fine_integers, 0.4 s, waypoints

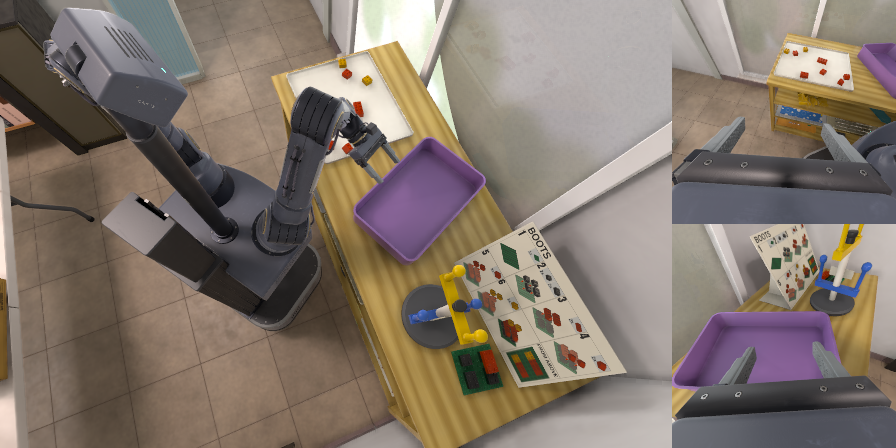R 394 -335 221, -6 -85 -53, -100 6 1, 81. L 218 424 317, 71 -34 -62, -43 -91 0, 110. Base. Camera -153 -482 1156, 31 18 -94, 56 -83 2
39359,-33538,22057,15490,-16469,8499,8105,21779,42415,31681,25998,-5791,12651,11000,0,0,0

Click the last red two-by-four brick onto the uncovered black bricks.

49410,-24016,17905,18160,-14783,9757,8105,21755,42369,31700,25965,-5825,12642,11000,-8,-9,5
